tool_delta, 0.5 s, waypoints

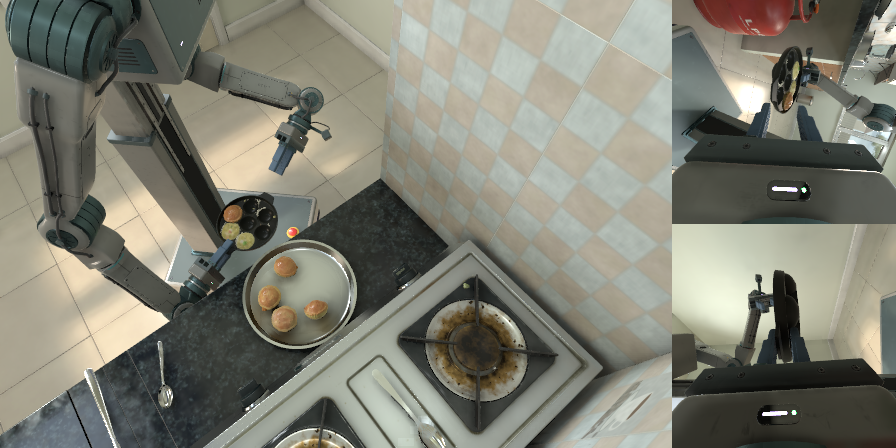R -336 1055 520, 56 -8 83, 3 100 7, 18. L -208 987 726, -47 45 -76, -24 -89 -39, 38. Camera 1728, -4 87 48, 100 4 0

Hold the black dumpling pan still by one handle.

R501496502504500500482 L500500500
